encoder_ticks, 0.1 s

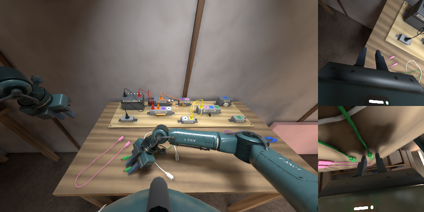R joints 58 17 -86 97 -90 53 -47, 315 125 21, -30 64 -71, -90 -43 0, 26. L joints 98 82 -88 122 -104 83 -126, 438 382 210, 41 11 -90, 26 -97 0, 26. Torso joints 393. Base. Head 0 38. Camera 116 0 513, 79 0 -62, 0 -100 0
2708,2239,1069,3151,1022,2655,1516,26,3159,2986,1047,3431,860,2987,620,26,393,0,0,2048,2047,2481

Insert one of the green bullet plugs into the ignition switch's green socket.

2702,2237,1065,3144,1019,2651,1510,26,3159,2986,1047,3431,860,2988,620,26,393,0,0,2048,2047,2481
